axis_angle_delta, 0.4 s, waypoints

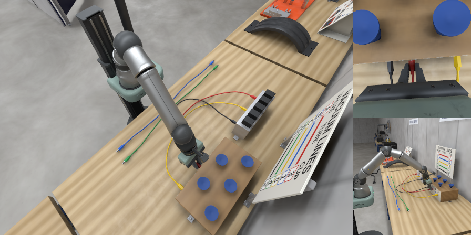R 695 -161 63, 37 0 -93, 0 -100 0, 16. Base. Camera 793 -344 822, -37 34 -86, 74 67 -6

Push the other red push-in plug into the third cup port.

position: 0.4 0.0 0.0; rotation: -0.08 -0.99 -0.07 0.7; gripper: 0.0
base: 0.0 0.0 0.0
